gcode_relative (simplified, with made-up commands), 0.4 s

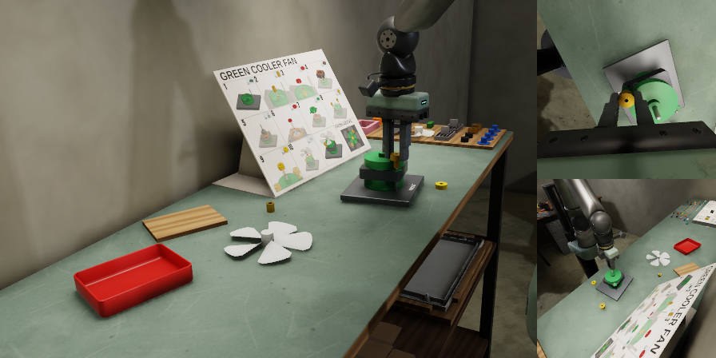R 423 -119 98, 0 -1 -100, 98 -20 0, 22. Base. Camera 79 847 404, 53 -78 -33, -84 -54 -7

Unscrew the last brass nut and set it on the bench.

G91 G1 X-0.1 Y-0.8 Z2.0 A0.2 B-0.1 C47.1 S0.2
